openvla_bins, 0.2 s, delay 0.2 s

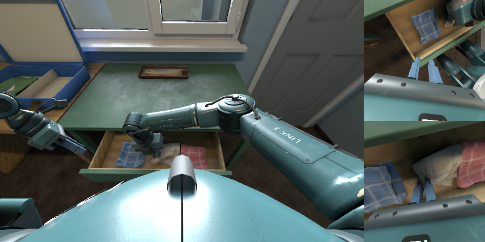R -111 144 570, 19 64 75, 98 -12 -14, 9. L -347 95 441, 39 63 67, 71 25 -65, 22. Base. Head 0 50. Camera 1207, 0 -65 -76

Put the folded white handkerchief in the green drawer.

127 129 129 128 128 128 2 128 128 128 128 128 128 50 128 128 128 128 128
